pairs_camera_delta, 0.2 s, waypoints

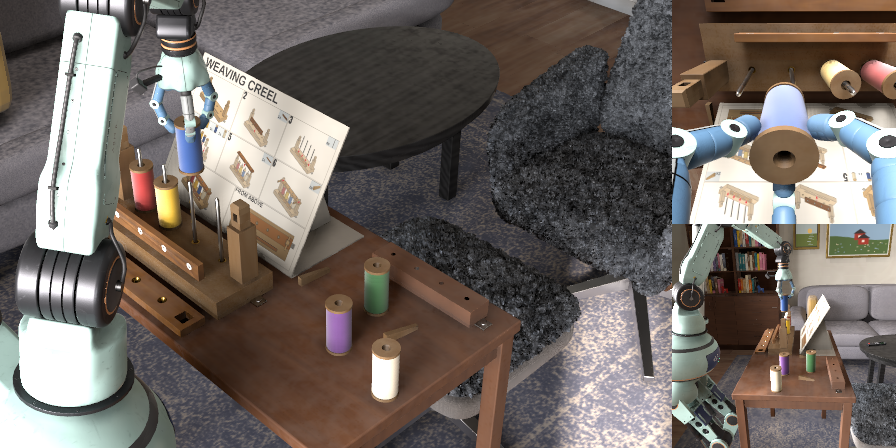R -258 -168 1851, 1 81 58, -23 -56 79, 39, tips 0 -28 146, 24 14 146, -24 14 145. Base. Camera 1229, 0 -82 -58

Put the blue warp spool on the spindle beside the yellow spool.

position x=-7 y=+11 z=+15 rotation rx=+0.5 ry=-0.2 rz=-0.5 grip=-15 thumb thumb_x=+0 thumb_y=+13 thumb_z=-5 index index_x=-17 index_y=-9 index_z=-8 middle middle_x=+18 middle_y=-9 middle_z=-8 | base forward=+0 left=+0 turn_left=+0.0
